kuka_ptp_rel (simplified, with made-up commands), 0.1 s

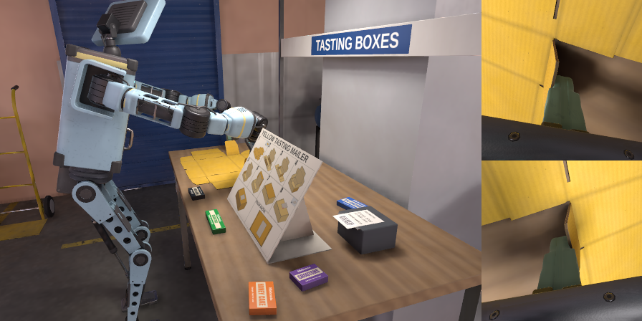R joints 84 27 -75 58 90 -73 24, 600 -179 862, -1 36 -93, -2 93 36, 0. L joints 80 28 -70 63 84 -73 30, 594 169 862, 3 -36 -93, -2 93 -36, 0. Torso joints 478. Base. Camera 146 -1505 1326, 28 91 -31, 95 -30 -4

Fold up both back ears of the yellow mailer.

R: PTP_REL {A1 1.31, A2 -2.62, A3 -2.13, A4 0.05, A5 -3.11, A6 -1.15, A7 3.97}
R: GRIP(0.4)
L: PTP_REL {A1 1.47, A2 -3.00, A3 -2.08, A4 -0.93, A5 -2.99, A6 -1.68, A7 3.32}
